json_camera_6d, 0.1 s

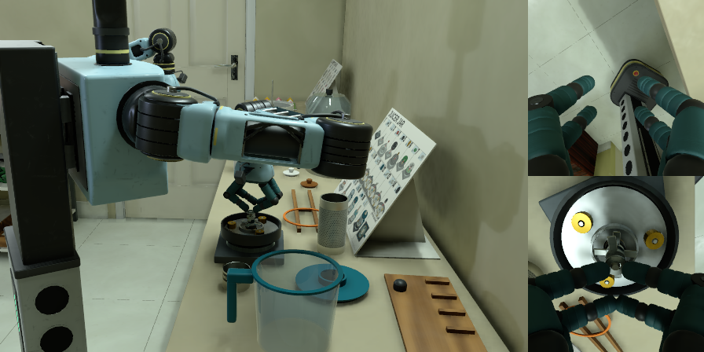R -23 81 1168, -1 93 36, -94 -13 32, 9, tips 19 -12 109, 19 13 109, -19 6 108, -19 -6 108. L -278 -156 1464, -2 95 30, 85 18 -50, 42, tips 18 29 131, 19 -29 131, -19 -29 131, -19 29 131. Base. Camera 521, 2 -95 -31
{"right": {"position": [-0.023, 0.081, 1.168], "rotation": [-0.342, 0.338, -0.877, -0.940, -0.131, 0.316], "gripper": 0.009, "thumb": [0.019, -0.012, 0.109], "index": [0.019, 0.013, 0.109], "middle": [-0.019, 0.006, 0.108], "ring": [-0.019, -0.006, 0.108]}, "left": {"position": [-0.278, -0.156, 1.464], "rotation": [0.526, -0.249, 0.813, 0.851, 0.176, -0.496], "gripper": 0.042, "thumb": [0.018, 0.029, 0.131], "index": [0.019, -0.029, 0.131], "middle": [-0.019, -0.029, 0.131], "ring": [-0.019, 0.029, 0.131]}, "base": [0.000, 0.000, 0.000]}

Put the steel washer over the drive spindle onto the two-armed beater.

{"right": {"position": [-0.022, 0.085, 1.170], "rotation": [-0.342, 0.338, -0.877, -0.940, -0.131, 0.316], "gripper": 0.000, "thumb": [0.019, -0.010, 0.107], "index": [0.019, 0.008, 0.106], "middle": [-0.019, 0.004, 0.106], "ring": [-0.019, -0.004, 0.107]}, "left": {"position": [-0.278, -0.156, 1.464], "rotation": [0.526, -0.249, 0.813, 0.851, 0.175, -0.496], "gripper": 0.043, "thumb": [0.018, 0.029, 0.131], "index": [0.019, -0.029, 0.131], "middle": [-0.019, -0.030, 0.131], "ring": [-0.019, 0.029, 0.131]}, "base": [0.000, 0.000, 0.000]}
